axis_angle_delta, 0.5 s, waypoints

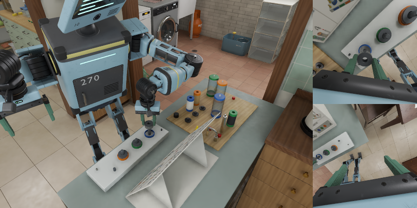R 391 -331 1183, 0 0 -100, 0 -100 0, 110. L 379 109 935, 0 1 -100, -64 -77 0, 43. Base. Camera 1023 -263 1650, -65 42 -63, 56 83 -2

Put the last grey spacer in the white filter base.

right position: 0.0 0.0 0.0
left position: 0.1 0.0 -3.8; gripper: 3.1
base: 0.0 0.0 0.0
